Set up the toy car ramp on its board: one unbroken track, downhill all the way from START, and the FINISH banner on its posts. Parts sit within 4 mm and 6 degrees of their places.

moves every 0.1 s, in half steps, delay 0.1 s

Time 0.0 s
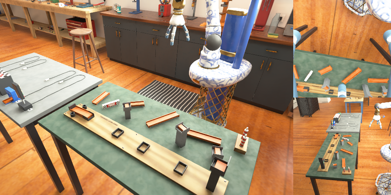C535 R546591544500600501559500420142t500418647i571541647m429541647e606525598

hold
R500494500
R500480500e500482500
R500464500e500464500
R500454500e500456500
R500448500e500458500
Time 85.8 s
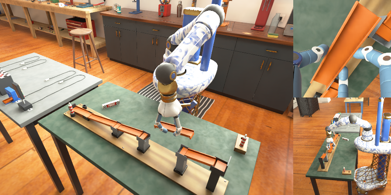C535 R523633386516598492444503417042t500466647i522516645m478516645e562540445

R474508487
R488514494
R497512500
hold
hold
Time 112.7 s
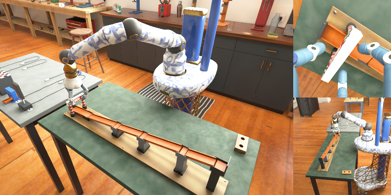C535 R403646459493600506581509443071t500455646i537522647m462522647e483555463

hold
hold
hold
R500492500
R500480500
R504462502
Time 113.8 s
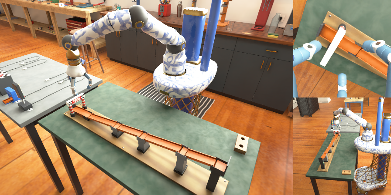C535 R411629462495600503582506442079t500453646i541524647m459524646e490542465

R558446528497500492500
R549458522498500494500
R536474516499500496500
R525494512499500496500
R515504507
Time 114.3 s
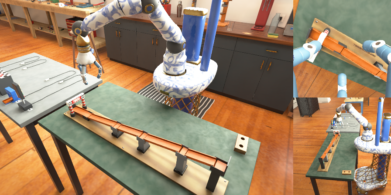C535 R425618468499600500582501442079t500453646i541524647m459524646e501528470

hold
hold
hold
hold
hold
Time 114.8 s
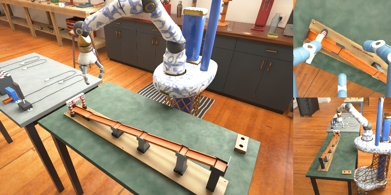C535 R426618468500600500582500442079t500453646i541524647m459524646e502527471

hold
hold
hold
hold
hold
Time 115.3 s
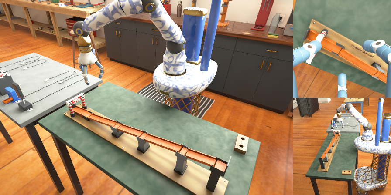C535 R426618468500600500582500442079t500453646i541524647m459524646e502527471

done
